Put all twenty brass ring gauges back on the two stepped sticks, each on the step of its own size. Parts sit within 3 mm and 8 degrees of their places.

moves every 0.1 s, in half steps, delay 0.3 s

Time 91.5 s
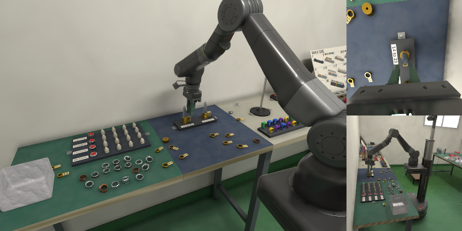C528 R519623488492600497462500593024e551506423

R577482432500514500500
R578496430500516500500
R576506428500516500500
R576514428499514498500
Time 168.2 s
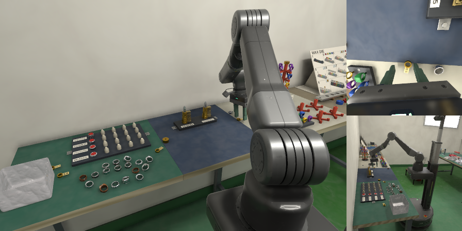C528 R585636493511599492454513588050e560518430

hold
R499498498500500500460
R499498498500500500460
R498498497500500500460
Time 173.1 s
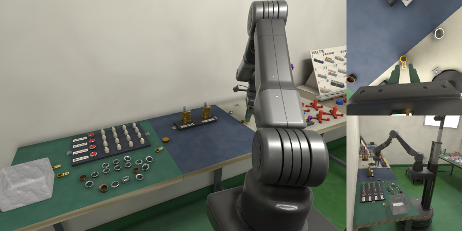C528 R592636488492600502524500597023e571512425

hold
R499500498
R499498498500500500476
R499498498
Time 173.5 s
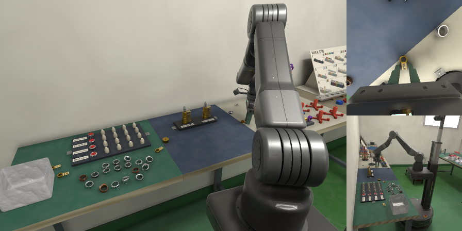C528 R593639488492600502524500597023e571514427

hold
hold
hold
hold
hold
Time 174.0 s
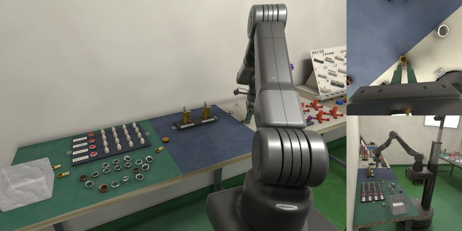C528 R593639488492600502524500597013e572514427

hold
R498480497
R494460499
R484436502500498500500
R472422505500494500500
R457420509500484500500
R441430510500474500500
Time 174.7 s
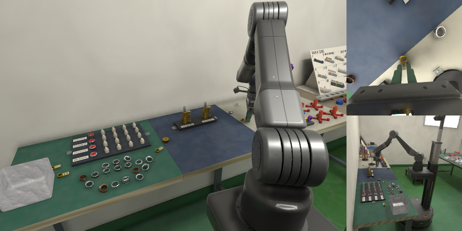C528 R592635488492600502524500597013e571512425

R435444512500470500500
R431456513500468500500
R429464514500466500500
R427468515500466500500
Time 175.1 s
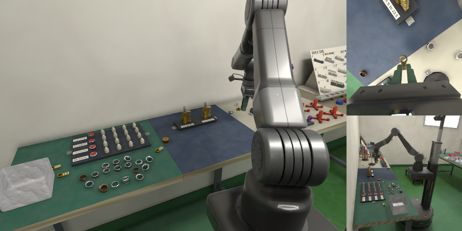C528 R584620490492600501513500599013e565504420

R424474515501466502500
R420478516501468502500
R417482518500470500500
R418486519500474500500
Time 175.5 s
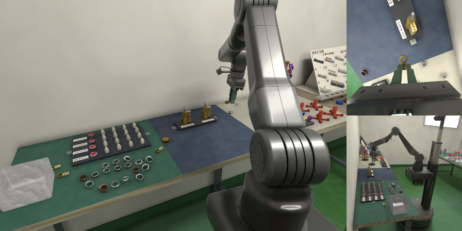C528 R569612494492600499488500599013e557502418

R432494515500482500500
R450500509500490500500
R469504505
R484506502501498502500
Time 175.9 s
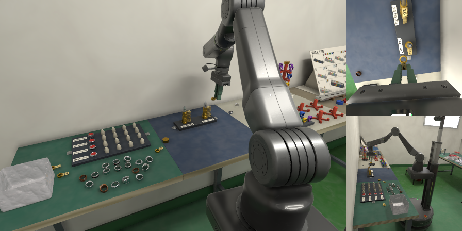C528 R554608497492600497468500595013e548503419

R494504499
hold
hold
hold
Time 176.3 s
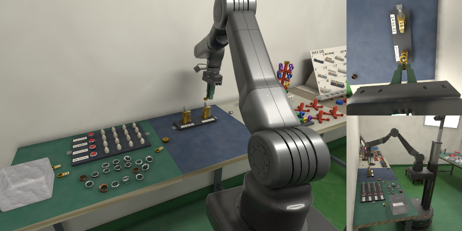C528 R544609500492600497462500592013e544505420

R503512500
R504528502
R504538502
R502538499
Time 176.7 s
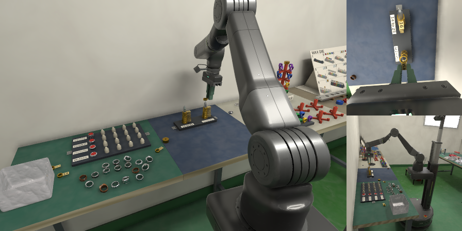C528 R544609500492600497462500592013e544505420

R500528497
R499516498
R500508497
R500504497500500500511
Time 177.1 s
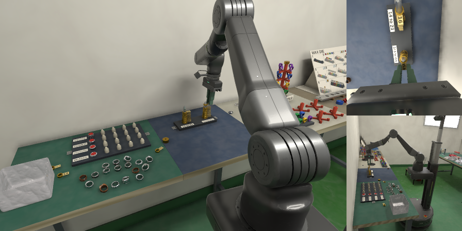C528 R544617500492600497462500592013e544509423

hold
hold
hold
hold
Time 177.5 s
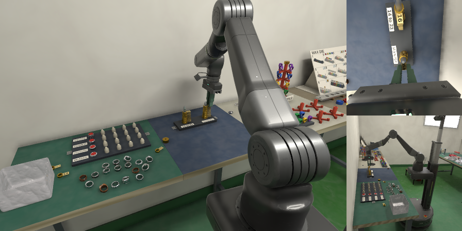C528 R544619500492600497462500592013e544510424

hold
R502482499
R500462497
R495440489
R484430477
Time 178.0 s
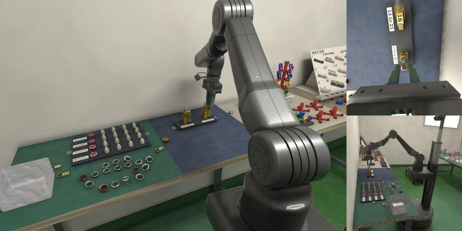C528 R544619500492600497462500592024e544510424

R467438457499494498500
R450454440499486498500
R434474429500480500500
R429490425500478500500
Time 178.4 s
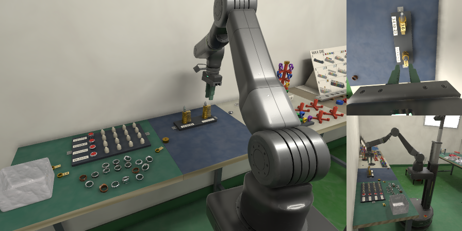C528 R542607497492600497461500592024e544504419

R427504422500478500500
R427512422500480500500
R427520422500480500500
R428526424498480501500
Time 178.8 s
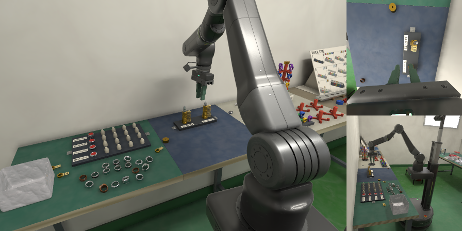C528 R528602482493600496448500586024e538494408

R429530425498482501500
R429534425500484500500
R429538425500486500500
R430542427500486500500
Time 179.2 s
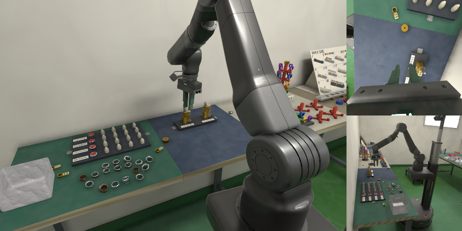C528 R514606468494600495437500578024e530489400

R433546430498488501500
R435552431498488501500
R440556437500492500500
R449558446500496500500
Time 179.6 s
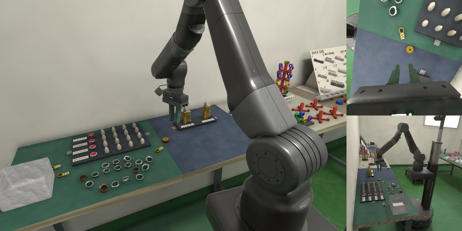C528 R496616451495600494428500569024e521489395

R465550461
R481540477
R493526490
R499514496501498502500
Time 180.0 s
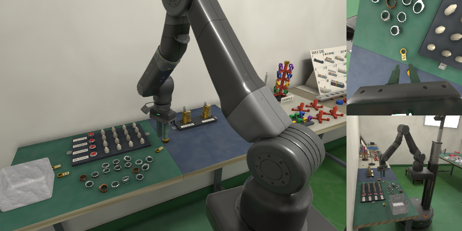C528 R484629438496600493425501566024e509494393

R502506499
hold
R502498499
hold
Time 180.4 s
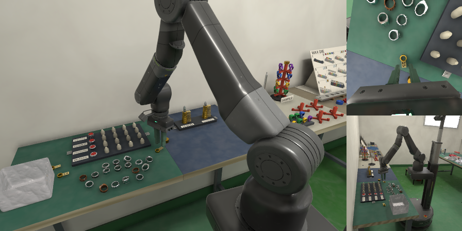C528 R482634436495600494424500565024e505497394

hold
hold
hold
R503498500
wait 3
R503510498498502501500
R506520498
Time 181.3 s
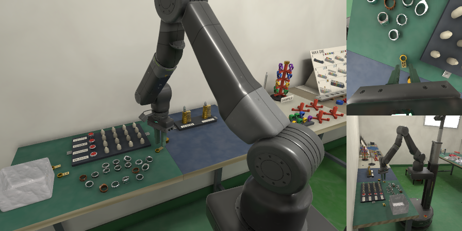C528 R482634437495600494424500565024e505497394

R504522499
R503518498
R502512499
R502506499
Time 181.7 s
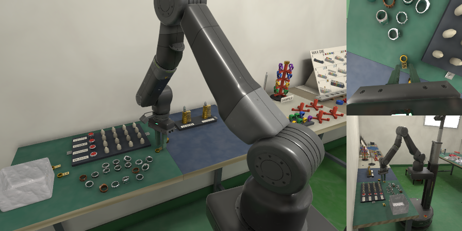C528 R482636437495600493425501566024e505499396

hold
hold
R502498499501500502476
hold
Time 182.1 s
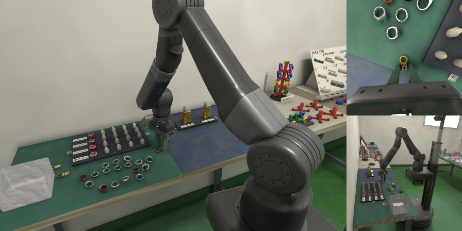C528 R482639437495600493425500566024e503501397

hold
hold
hold
hold
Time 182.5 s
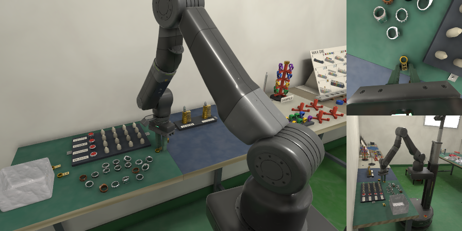C528 R482639436494600493425500566020e503501397

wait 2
R503480500
R504460502
R511436512500502500500
R517420524500504500500
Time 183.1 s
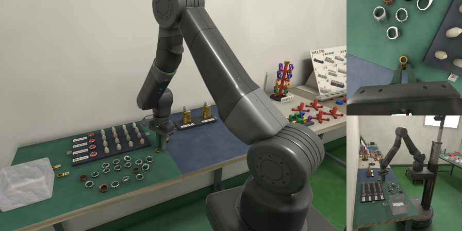C528 R482639437494600493425500566013e503501397

R529416543500510500500
R539426558499518498500
R547440569499524498500
R550450577500526500500
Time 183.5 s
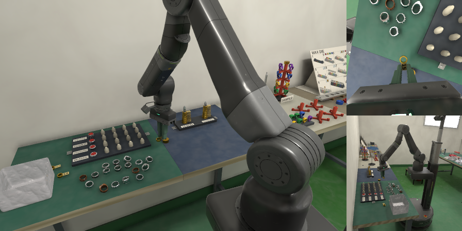C528 R485625441494600494426499567013e510493393

R553460580502526499500
R554468582502526499500
R555476584502526499500
R556480585500524500500
